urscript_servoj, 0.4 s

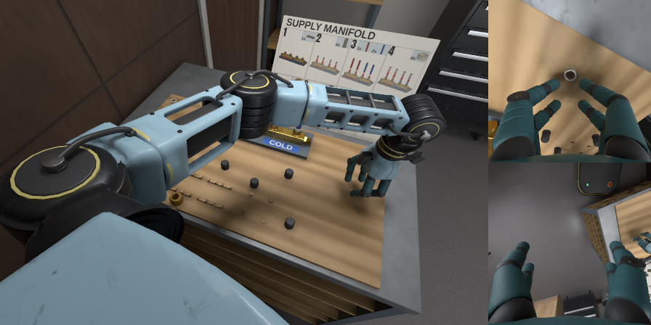R joints 150 54 -129 92 -58 102 120, 447 -322 360, 0 0 -100, 0 100 0, 112, tips 19 -66 131, 19 66 131, -19 66 131, -19 -66 131. L joints 78 13 -87 65 -99 90 -81, 533 60 53, -7 6 -100, -69 -72 0, 27, tips 19 21 131, 19 -22 131, -19 -21 131, -19 21 131. Torso joints 732. Base. Head 44 53. Camera 108 49 564, 43 42 -80, 69 -72 0
servoj([2.6121, 0.9448, -2.2524, 1.6094, -1.0198, 1.7772, 2.0902]) # right
rq_move(0) # right
set_thumb([0.019, -0.066, 0.131]) # right
set_index([0.019, 0.066, 0.131]) # right
set_middle([-0.019, 0.066, 0.131]) # right
set_ring([-0.019, -0.066, 0.131]) # right
servoj([1.3651, 0.2250, -1.5252, 1.1327, -1.7366, 1.5722, -1.4219]) # left
rq_move(194) # left
set_thumb([0.019, 0.021, 0.131]) # left
set_index([0.019, -0.022, 0.131]) # left
set_middle([-0.019, -0.021, 0.131]) # left
set_ring([-0.019, 0.021, 0.131]) # left
set_torso([0.732])
set_base([0.000, 0.000, 0.0000])
set_head([0.7631, 0.9217])

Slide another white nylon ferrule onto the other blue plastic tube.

servoj([2.6115, 0.9447, -2.2524, 1.6085, -1.0195, 1.7771, 2.0894]) # right
servoj([1.3525, 0.2156, -1.5310, 1.1195, -1.7463, 1.5529, -1.4241]) # left
rq_move(195) # left
set_index([0.019, -0.021, 0.131]) # left
